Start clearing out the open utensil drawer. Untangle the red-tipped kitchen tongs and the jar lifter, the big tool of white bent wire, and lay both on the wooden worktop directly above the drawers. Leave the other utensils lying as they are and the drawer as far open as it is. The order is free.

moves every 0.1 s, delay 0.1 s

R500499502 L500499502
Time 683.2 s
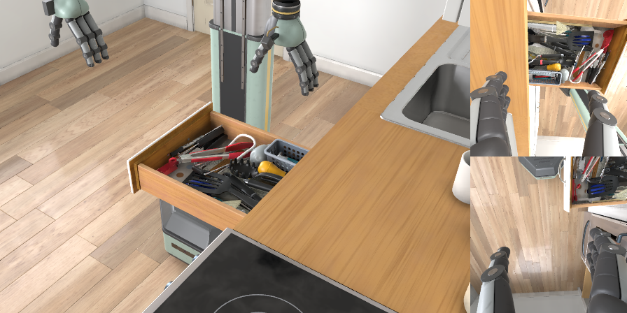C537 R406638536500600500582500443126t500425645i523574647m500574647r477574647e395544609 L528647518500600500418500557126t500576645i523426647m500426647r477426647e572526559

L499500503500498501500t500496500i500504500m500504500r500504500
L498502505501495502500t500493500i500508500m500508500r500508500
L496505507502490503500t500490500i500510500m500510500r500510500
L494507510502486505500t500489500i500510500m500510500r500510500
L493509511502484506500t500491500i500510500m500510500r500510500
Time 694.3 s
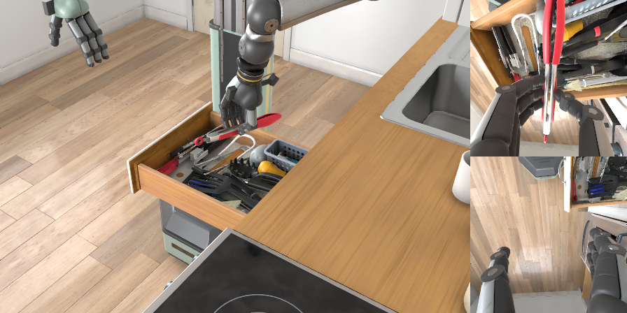C537 R406638536500600500582500443126t500425645i523574647m500574647r477574647e395544609 L507682517485598511556518419011t500516643i523487646m500487646r477488645e580593544

L536487469499498497500e505490502
L536492469499498497500e503491501
L537495467498498497500e501492500
L538498468498499497500e498493497
L538500468498499497500
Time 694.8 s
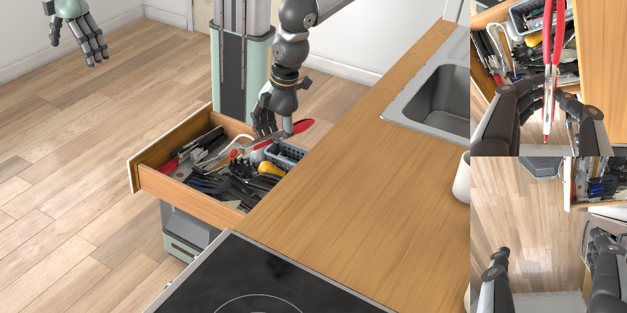C537 R406637536500600500582500443126t500425645i523574647m500574647r477574647e395544609 L527677499490599508560513421011t500516643i523487646m500487646r477488645e583588545

L538501467498498497500
L538503468499498497500e488497490
L539503468499499497500e485495489
L538501468498499497500e482495486
L539502468498498497500e477496484
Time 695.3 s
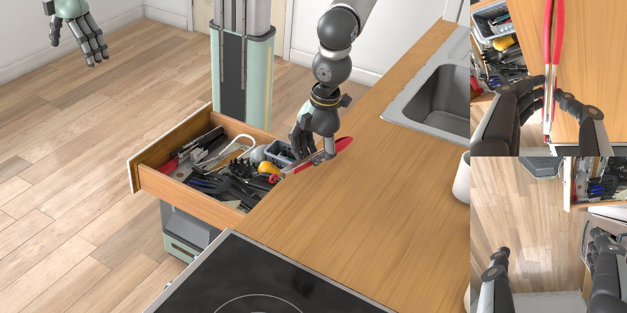C537 R406637536500600500582500443126t500425645i523574647m500574647r477574647e395544609 L549679480494600507562509422011t500516643i523487646m500487646r477488645e577586541

L536502469498498497500e470497481
L531504474498499497500e467502481
L524506480e464507483
L516510487499499498500
L510511493
